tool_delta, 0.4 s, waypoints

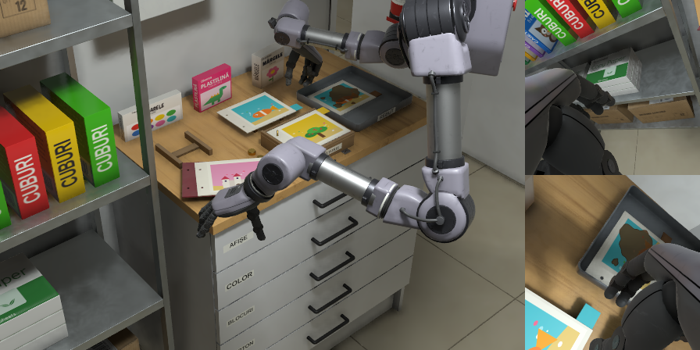R 96 1128 1997, -27 94 -22, 72 35 60, 46, tips 15 16 125, 23 77 126, 5 77 125, -11 40 66, -27 38 60. L -63 1060 1247, 0 100 0, 95 0 -31, 96, tips 15 12 123, 26 -105 124, 5 -106 125, -16 -106 122, -40 -102 103. Base. Camera 1239, 0 59 81, 100 0 0

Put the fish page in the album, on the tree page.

R499523577501499500499t500501500i500500500m500500500r500500500l500500500 L500500500 B500500500
